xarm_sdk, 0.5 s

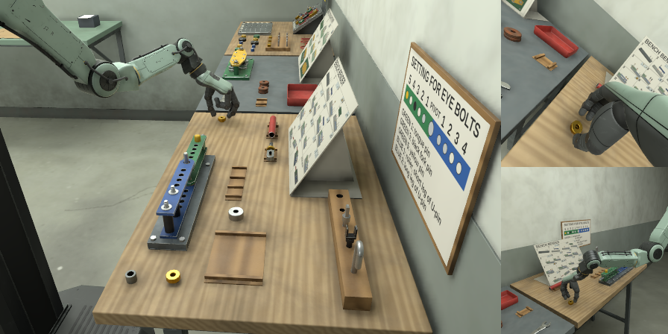R 487 534 39, 1 0 -100, 100 2 1, 40, tips 19 27 149, 31 85 150, 8 86 150, -13 48 80. Base. Camera 750 -856 626, -10 86 -50, 99 11 -1
arm.set_servo_cartesian([486.9, 534.0, 38.6, 179.6, 0.0, 90.9])
arm.set_gripper_position(292)
arm.move_thumb(19.5, 26.8, 148.7)
arm.move_index(30.9, 85.4, 150.2)
arm.move_middle(7.9, 85.6, 149.7)
arm.move_ring(-13.3, 48.4, 79.7)
base.move(0.0, 0.0, 0.0)

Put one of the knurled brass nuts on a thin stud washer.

arm.set_servo_cartesian([485.7, 536.5, 19.7, 179.7, 0.0, 91.0])
arm.set_gripper_position(289)
arm.move_thumb(19.6, 26.7, 148.8)
arm.move_index(30.9, 85.0, 150.3)
arm.move_middle(7.9, 85.1, 149.7)
arm.move_ring(-13.3, 48.4, 80.1)
base.move(0.2, 0.0, 0.0)
